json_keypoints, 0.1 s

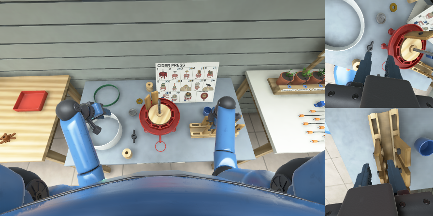R 440 -300 192, 0 0 -100, 100 0 0, 34. L 442 262 349, 37 -22 -90, 28 -90 33, 30. Base. Camera 95 -2 1029, 48 -2 -88, -3 -100 0
{"right": {"points": [440.0, -300.5, 312.3, 413.0, -300.4, 192.3, 466.9, -300.2, 192.3]}, "left": {"points": [397.3, 288.1, 456.9, 449.1, 239.8, 356.9, 435.2, 284.4, 340.5]}, "base": [0.0, 0.0, 0.000]}

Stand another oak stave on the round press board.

{"right": {"points": [440.1, -299.5, 289.4, 412.9, -299.4, 169.5, 466.9, -299.0, 169.4]}, "left": {"points": [397.4, 288.1, 456.9, 449.2, 239.8, 356.8, 435.3, 284.5, 340.4]}}
